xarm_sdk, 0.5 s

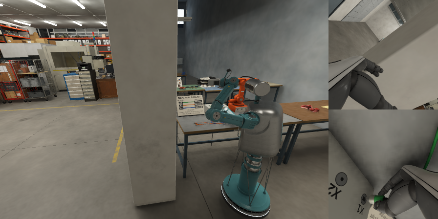R 643 -501 50, 99 -14 5, 8 28 -96, 4, tips 14 33 124, 16 59 126, 6 45 62. L 443 298 665, 90 -43 6, -44 -88 18, 96, tips 15 12 123, 21 -106 124, 4 -106 125. Base. Camera -55 1383 850, 61 -70 -36, -76 -65 -2
right.set_servo_cartesian([642.9, -501.0, 49.7, -87.2, 16.8, -97.1])
right.set_gripper_position(36)
right.move_thumb(13.5, 32.9, 124.3)
right.move_index(15.7, 59.0, 125.6)
right.move_middle(6.4, 44.9, 62.2)
left.set_servo_cartesian([443.5, 298.5, 664.8, 71.7, -78.9, 82.3])
left.set_gripper_position(850)
left.move_thumb(15.1, 12.0, 123.1)
left.move_index(21.2, -105.6, 124.3)
left.move_middle(4.1, -106.2, 125.3)
base.move(0.0, 0.0, 0.0)

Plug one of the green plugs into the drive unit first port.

right.set_servo_cartesian([647.2, -505.7, 48.5, -87.4, 13.7, -97.6])
right.set_gripper_position(0)
right.move_thumb(16.0, 46.9, 119.9)
right.move_index(17.7, 44.8, 120.5)
right.move_middle(6.4, 45.0, 62.2)
left.set_servo_cartesian([443.7, 298.3, 664.8, 71.7, -78.9, 82.3])
